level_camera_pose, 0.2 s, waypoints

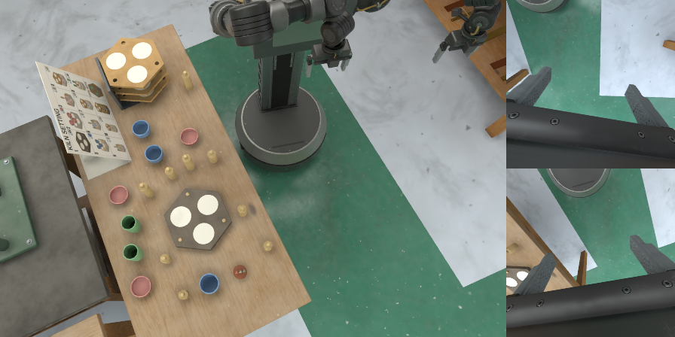R 223 1102 732, 0 100 0, 98 0 19, 110. L 678 1150 814, 0 100 0, 98 0 19, 110. Base. Camera 1495, -2 94 33, 100 2 0
R556775433500600500598500519110 L670787454500600500598500519110 B500500500

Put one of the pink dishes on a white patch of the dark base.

R556776433500600500598500519110 L670787453500600500598500519110 B544500500
